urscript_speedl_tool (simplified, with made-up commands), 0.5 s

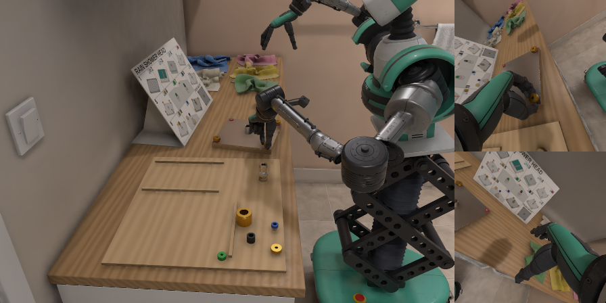R 189 386 1502, 0 100 0, -100 0 10, 96, tips 15 -12 123, 21 106 124, 4 106 125, -13 107 122, -28 104 102. L 110 589 1100, 0 100 -1, 11 -1 -99, 21, tips 15 -30 124, 24 -67 125, 6 -64 124, -9 -40 59, -22 -40 54. Base. Camera 625, -1 49 87, 100 3 0

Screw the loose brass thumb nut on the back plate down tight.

right: speedl(in_tool([0.000, 0.000, 0.000, 0.00, 0.00, 0.00]), a=5)
right: rq_move(0)
right: set_thumb([0.000, 0.000, 0.000])
right: set_index([0.000, 0.000, 0.000])
right: set_middle([0.000, 0.000, 0.000])
right: set_ring([0.000, 0.000, 0.000])
right: set_little([0.000, 0.000, 0.000])
left: speedl(in_tool([0.004, 0.001, 0.001, 0.01, 0.01, -1.99]), a=5)
left: rq_move(192)
left: set_thumb([0.001, 0.003, 0.000])
left: set_index([0.000, -0.002, 0.000])
left: set_middle([0.000, 0.000, 0.000])
left: set_ring([0.000, 0.000, 0.003])
left: set_little([-0.001, -0.001, 0.003])
set_base([0.000, 0.000, 0.000])
